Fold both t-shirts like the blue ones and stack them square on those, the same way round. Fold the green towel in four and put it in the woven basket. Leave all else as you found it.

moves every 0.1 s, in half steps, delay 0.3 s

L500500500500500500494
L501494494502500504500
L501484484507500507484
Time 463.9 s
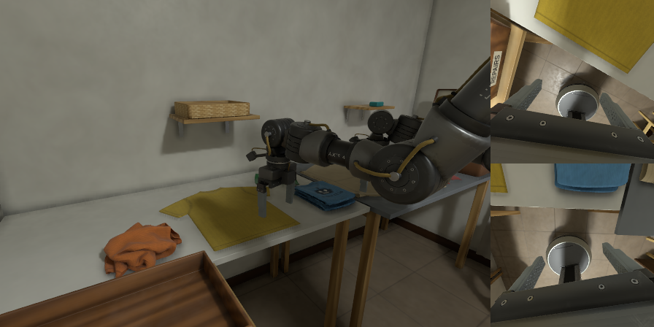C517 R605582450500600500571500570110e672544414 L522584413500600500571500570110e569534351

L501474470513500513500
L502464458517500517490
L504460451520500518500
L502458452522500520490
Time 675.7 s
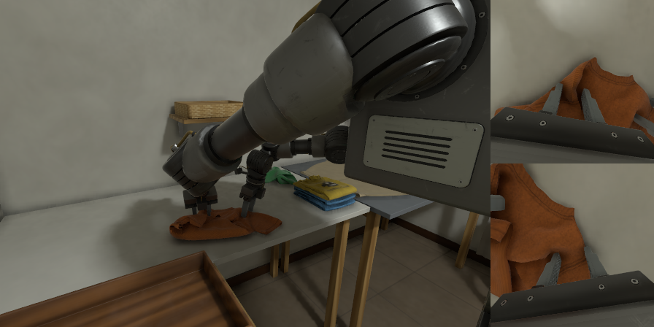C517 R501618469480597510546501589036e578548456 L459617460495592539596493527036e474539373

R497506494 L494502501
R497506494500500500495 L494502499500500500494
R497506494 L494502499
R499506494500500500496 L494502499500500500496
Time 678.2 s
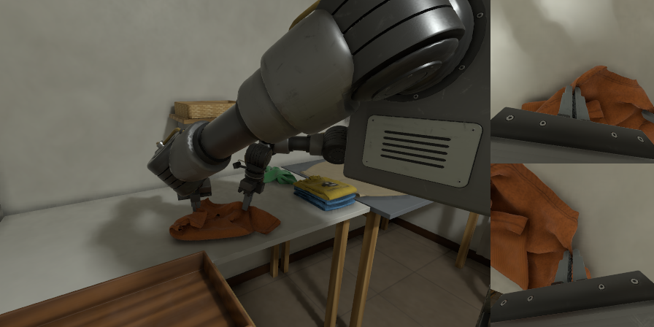C517 R500608465479597512544498590005e576547456 L455606457494591540598497521003e467537367

R510468503512486499500e499426562 L505478494501518512500
R516464503514484497500e500432552 L505474494501522514500
R514460501514482499500e500438542 L507472493501524516500
R514456501516482499500e497436538 L507472491500524518500
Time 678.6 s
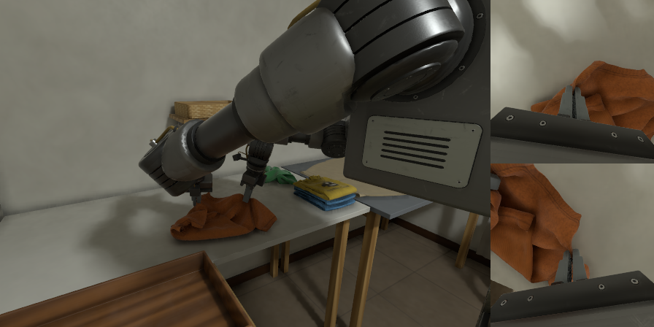C517 R501601465477596518535490593005e576537464 L456601456492591541599505508003e465536365

R514458501516482501500e499438534 L507470489499524516500
R514456501516482501500e499440530 L509470491501524516500
R516458501516484503500e500444526 L509468487501524516500
R514456499516484503500e500446522 L511464489502524518500
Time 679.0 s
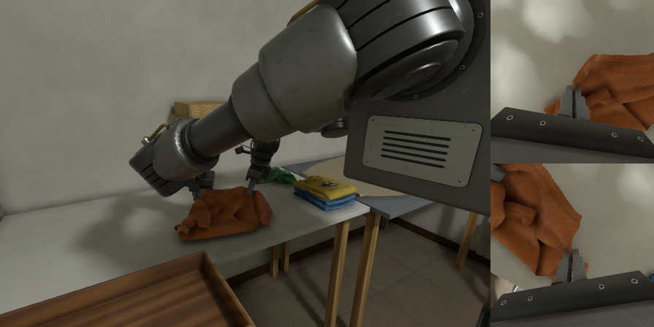C517 R504593465475593526523480595005e576525472 L457595454488589543598517492003e462534362

R516458499516484505500e502446520 L513460487504522518500
R516456501516484505500e502444518 L519456484506520518500
R518456498516484505500e499444514 L525452482506520520500
R518456498516484505500e499444512 L527450482506520520500
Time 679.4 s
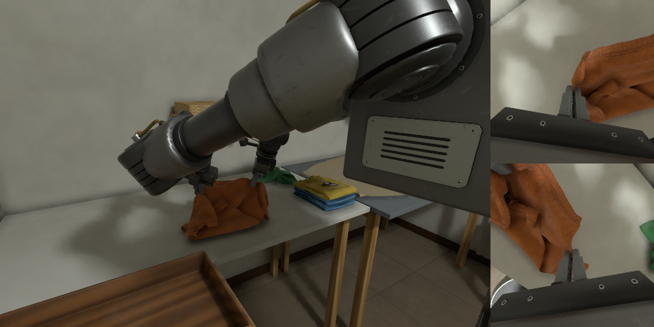C517 R506584466469589534513469594005e576514477 L459588452485587546593528476003e458532358

R518458498516486505500e497442510 L529450481506520520500
R518458498518486504500e492438505 L531448481506520520500e479470490
R518456496518484504500e490436501 L533446481506522520500e473450494
R518456496518484502500e490436499 L531446481506520520500e468438497
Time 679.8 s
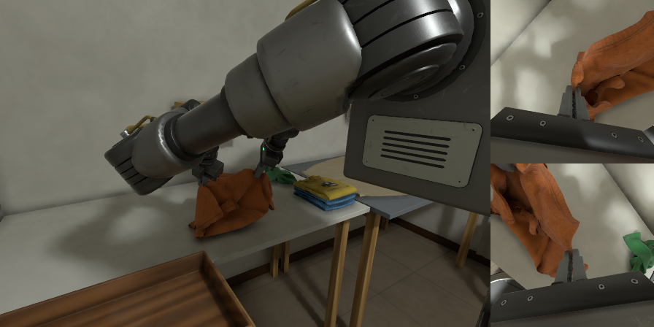C517 R510575465462583540504458591005e576502480 L464578448481583553584542466003e455530355

R520454496516490505500e481426490 L531448481508516517500e474440500
R520454496515496507500e470414476 L529448481509510513500e480446502
R520452496515498507500e461406463 L529448481513506511500e482440504
R518454496515500507500e456406452 L527448482515502509500e485434507
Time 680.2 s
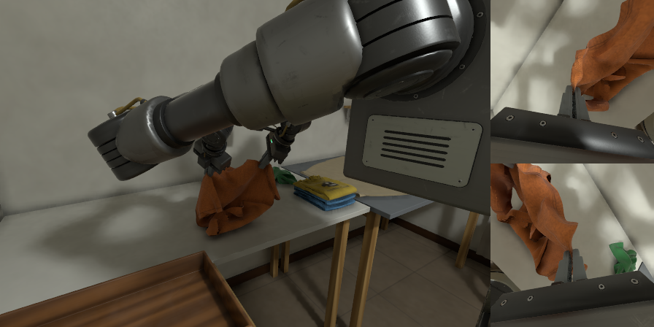C517 R514566465454576546496447585005e574489480 L471567445477577560572555457003e450519354

R516462495512500505500e460424449 L521458486513500507500e491442511
R512470497508500503500e468444459 L515468491508500505500e493458513
R508486499504500502500e484472475 L510486495504500504500e497480508
Le498492504
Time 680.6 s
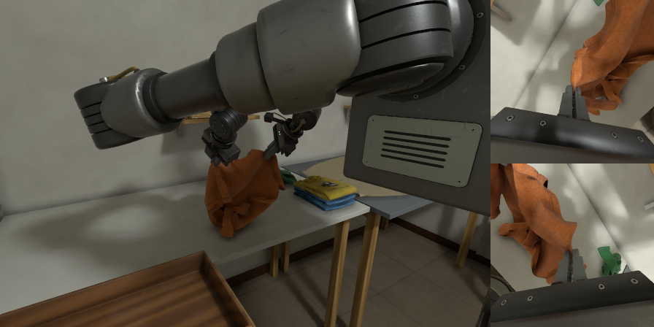C517 R518557464450568553498438579005e566471471 L476557441474569567566564460003e447507355

R500500502
hold
hold
hold
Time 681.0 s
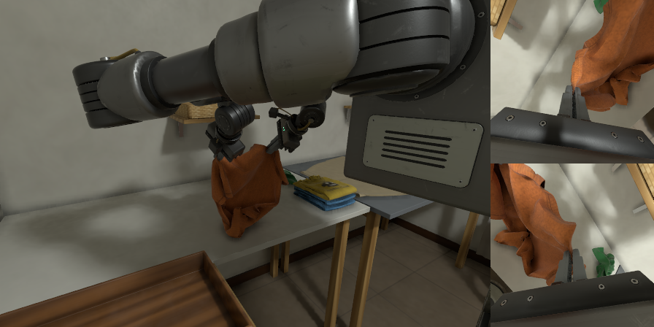C517 R519554464449566554499436577005e564467468 L478554440472567569564566462003e447504356

hold
hold
L502500498
hold
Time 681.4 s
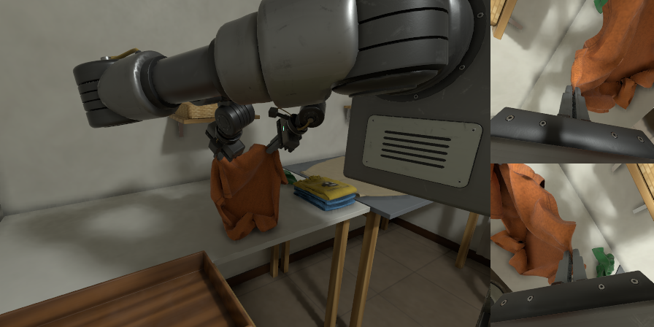C517 R519554464449566554499436577005e564467468 L478554440472567569564566462003e447504356

hold
L500498500
hold
hold
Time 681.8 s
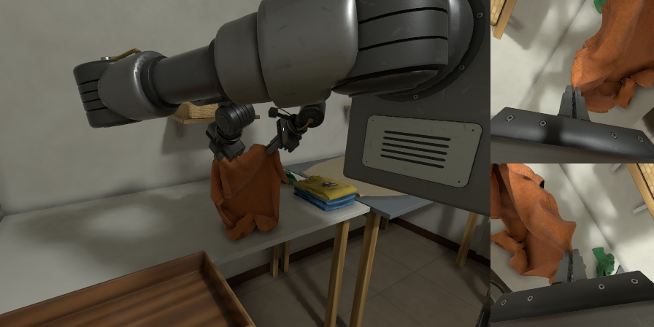C517 R519554464449566554499436577005e564467468 L478554440472567569565566462003e447504356

L500500500
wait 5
R500498500 L500498500
R500490500e496492496 L500490500e500492498
R500478500e496480496 L500478500e500480498
R502464498e496466496 L500464500e500464500
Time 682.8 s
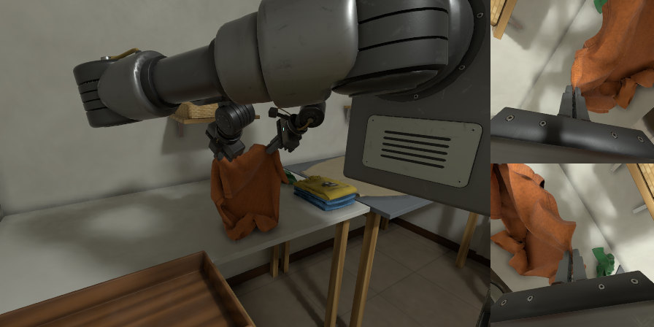C517 R519554464449566554499436577005e565467468 L478554440472567569565566462003e447504356

R502454498e498456498 L502454498e500454500
R500442500e502444498 L502442500e500444502
R500438502e504440500 L502436500e500440504
R502446500e500448498 L500444500e500446502
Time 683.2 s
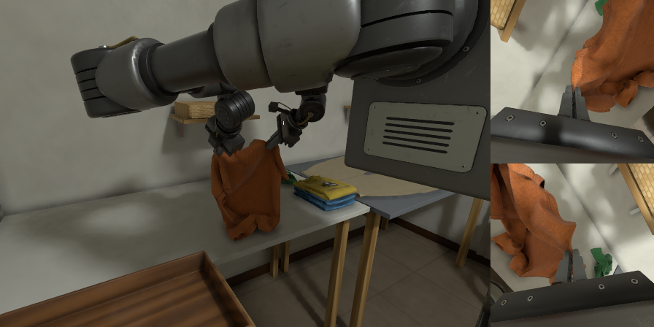C517 R519548464449566554499436577005e564460468 L478548440472567569565566462003e447498356

R502450500e498452498 L500450500e500450500
R500450500e498452498 L500452500e500450500
R500452500e498454498 L500454500e500452500
R500450500e498454498 L502450500e500452500
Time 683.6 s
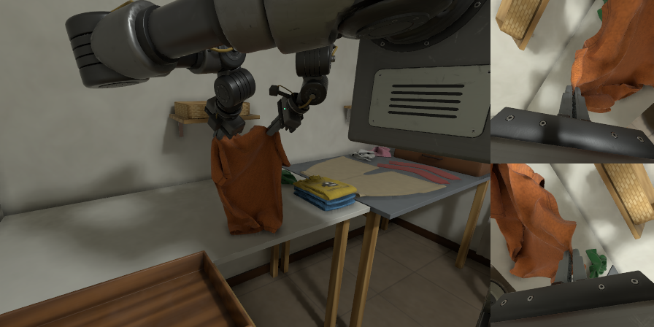C517 R519536464449566554499436577005e565449468 L478536440472567569564566462003e447486357

R500454500e498456498 L502452500e500454500
R500452500e498452498 L502450500e500452500
R500452500e498454498 L500454500e500452500
R500456500e496458498 L500458500e500458496
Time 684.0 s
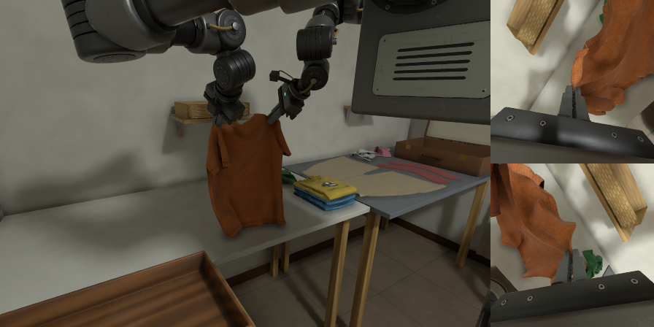C517 R519526464449566554499436577005e565439468 L478526440472567569565566462003e447476357

R500470500e494472499 L500470500e498470496
R500486500 L500484500
hold
hold
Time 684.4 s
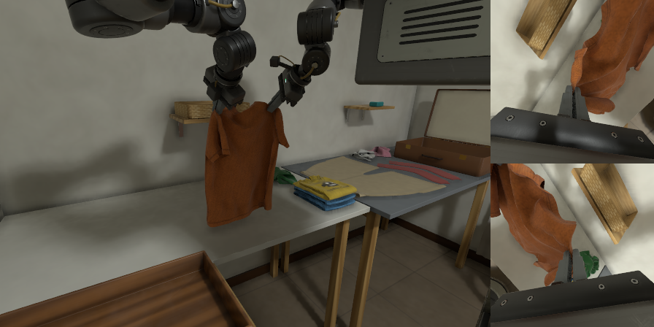C517 R519518464449566554499436577005e564430468 L478518440472567569565566462003e447468356

hold
hold
R502498498
hold
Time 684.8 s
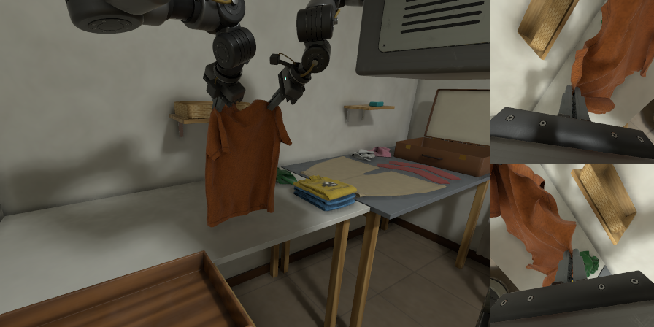C517 R519517464449567554499436577005e564430469 L478517440472567569565566462003e447467356

hold
hold
hold
hold
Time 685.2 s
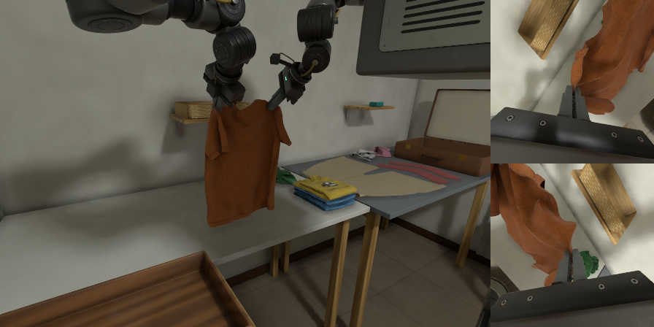C517 R519517464449566554499436577005e564430468 L478517440472567569565566462003e447467356

hold
hold
hold
hold
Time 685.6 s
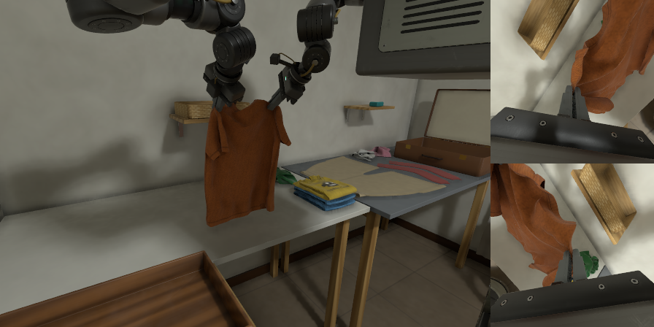C517 R519517464449566554499436577005e564430468 L478517440472567569565566462003e447467356

hold
hold
hold
hold
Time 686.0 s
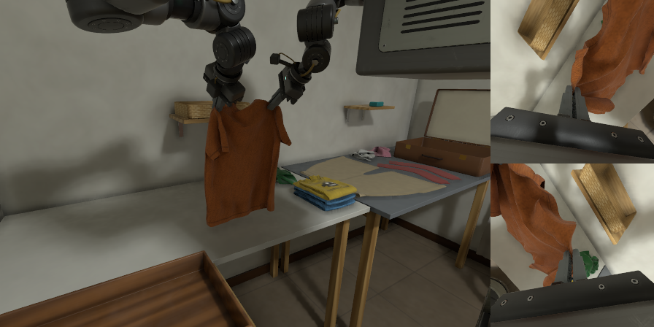C517 R519517464449566554499436577005e564430468 L478517440472567569565566462003e447467356

hold
hold
hold
hold
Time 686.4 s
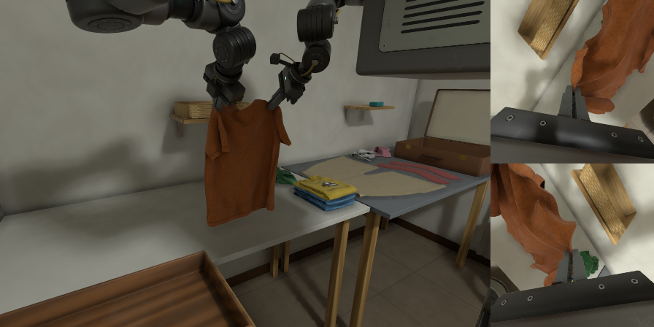C517 R519517464449566554499436577005e564430468 L478517440472567569565566462003e447467356

hold
hold
hold
hold
hold
